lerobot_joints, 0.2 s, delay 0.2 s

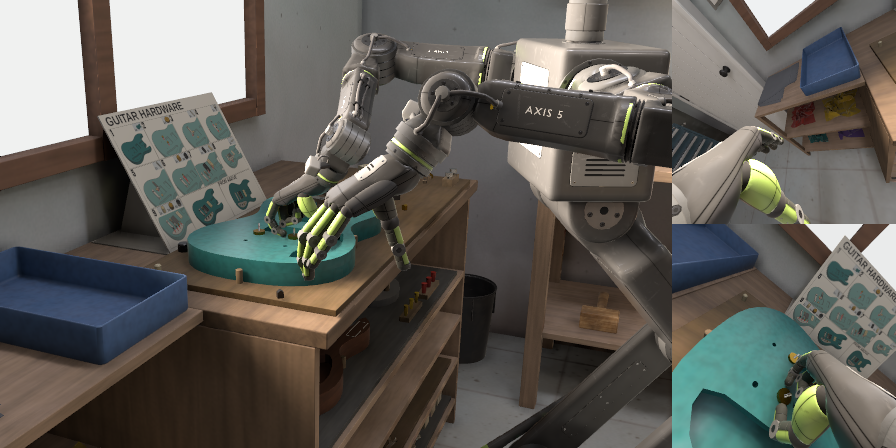R joints 96 18 -116 100 56 -80 119, 509 -70 51, 0 0 -100, 89 -45 0, 16, tips 16 25 106, 17 67 108, 7 45 63, -10 42 56, -22 41 51. L joints 68 93 -62 120 72 -64 38, 418 421 184, 0 0 -100, -99 -11 0, 96, tips 15 12 123, 21 -106 124, 4 -106 125, -13 -107 122, -28 -104 102. Torso joints 371. Base. Camera 468 1281 496, -3 -96 -29, -100 3 1
{"right_j1.pos": 95.6, "right_j2.pos": 17.6, "right_j3.pos": -116.0, "right_j4.pos": 100.1, "right_j5.pos": 55.7, "right_j6.pos": -80.2, "right_j7.pos": 119.0, "right_grip.pos": 16, "right_thumb_x.pos": 16.3, "right_thumb_y.pos": 25.2, "right_thumb_z.pos": 106.4, "right_index_x.pos": 17.2, "right_index_y.pos": 67.1, "right_index_z.pos": 107.7, "right_middle_x.pos": 6.7, "right_middle_y.pos": 44.7, "right_middle_z.pos": 62.8, "right_ring_x.pos": -9.8, "right_ring_y.pos": 42.5, "right_ring_z.pos": 55.8, "right_little_x.pos": -22.0, "right_little_y.pos": 41.4, "right_little_z.pos": 51.1, "left_j1.pos": 67.7, "left_j2.pos": 93.3, "left_j3.pos": -62.0, "left_j4.pos": 120.0, "left_j5.pos": 72.0, "left_j6.pos": -64.0, "left_j7.pos": 38.0, "left_grip.pos": 100, "left_thumb_x.pos": 15.0, "left_thumb_y.pos": 12.0, "left_thumb_z.pos": 123.1, "left_index_x.pos": 21.1, "left_index_y.pos": -105.7, "left_index_z.pos": 124.2, "left_middle_x.pos": 4.0, "left_middle_y.pos": -106.2, "left_middle_z.pos": 125.3, "left_ring_x.pos": -12.5, "left_ring_y.pos": -106.9, "left_ring_z.pos": 121.5, "left_little_x.pos": -28.1, "left_little_y.pos": -104.4, "left_little_z.pos": 102.2, "t1.pos": 370.5, "forward.pos": 0.0, "left.pos": 0.0, "turn_left.pos": 0.0}

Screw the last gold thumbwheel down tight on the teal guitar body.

{"right_j1.pos": 100.9, "right_j2.pos": 29.5, "right_j3.pos": -124.1, "right_j4.pos": 104.5, "right_j5.pos": 50.7, "right_j6.pos": -41.1, "right_j7.pos": 75.2, "right_grip.pos": 16, "right_thumb_x.pos": 16.5, "right_thumb_y.pos": 26.1, "right_thumb_z.pos": 106.5, "right_index_x.pos": 16.7, "right_index_y.pos": 67.8, "right_index_z.pos": 107.9, "right_middle_x.pos": 6.7, "right_middle_y.pos": 44.2, "right_middle_z.pos": 63.1, "right_ring_x.pos": -9.9, "right_ring_y.pos": 42.3, "right_ring_z.pos": 55.9, "right_little_x.pos": -21.6, "right_little_y.pos": 40.9, "right_little_z.pos": 51.7, "left_j1.pos": 67.5, "left_j2.pos": 93.3, "left_j3.pos": -62.3, "left_j4.pos": 119.9, "left_j5.pos": 71.9, "left_j6.pos": -63.7, "left_j7.pos": 38.0, "left_grip.pos": 100, "left_thumb_x.pos": 15.0, "left_thumb_y.pos": 12.0, "left_thumb_z.pos": 123.1, "left_index_x.pos": 21.1, "left_index_y.pos": -105.6, "left_index_z.pos": 124.2, "left_middle_x.pos": 4.0, "left_middle_y.pos": -106.2, "left_middle_z.pos": 125.3, "left_ring_x.pos": -12.6, "left_ring_y.pos": -106.9, "left_ring_z.pos": 121.5, "left_little_x.pos": -28.2, "left_little_y.pos": -104.3, "left_little_z.pos": 102.2, "t1.pos": 372.1, "forward.pos": -0.1, "left.pos": 0.1, "turn_left.pos": 0.0}
